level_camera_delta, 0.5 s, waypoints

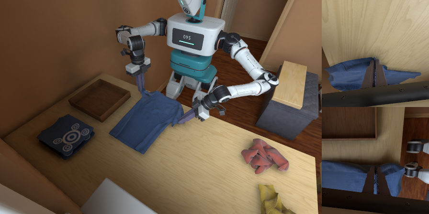R -109 581 721, 2 100 -2, 65 0 76, 7. L 107 671 564, -61 79 7, -11 0 -99, 4. Base. Camera 690, 0 71 70, 100 0 0

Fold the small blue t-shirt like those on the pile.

R524483497502496502501 L500503500500500499498 B500500500
